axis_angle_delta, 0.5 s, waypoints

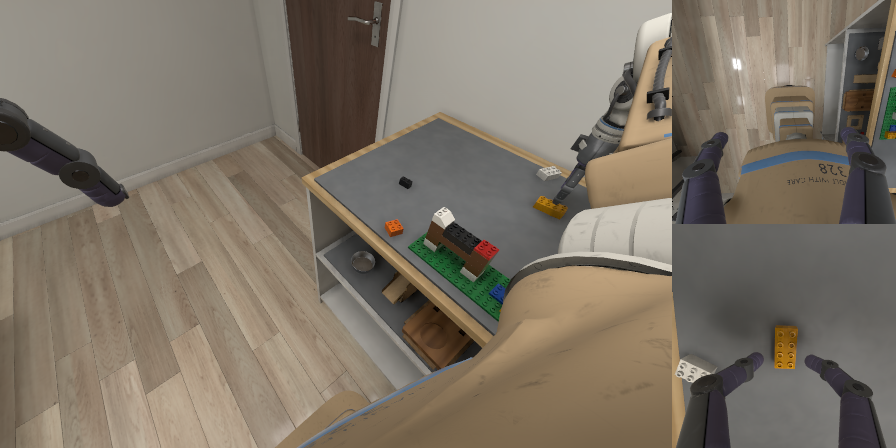R 146 -783 68, 0 0 -100, -14 99 0, 47, tips 0 -32 146, 0 32 146. L 279 49 399, 0 0 -100, 0 -100 0, 126, tips 0 75 146, 0 -74 147. Base. Head -38 48. Camera 87 -58 511, 53 -41 -75, -62 -79 0

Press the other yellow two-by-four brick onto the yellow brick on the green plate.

right position: 0.0 0.1 0.0; rotation: -0.93 0.23 0.29 0.1; gripper: 4.7; thumb: 0.0 0.0 0.0; index: 0.0 0.0 0.0
left position: 0.0 0.0 0.0; rotation: -0.95 -0.30 -0.07 0.1
base: 0.0 0.1 0.0
head: 0.1 0.0
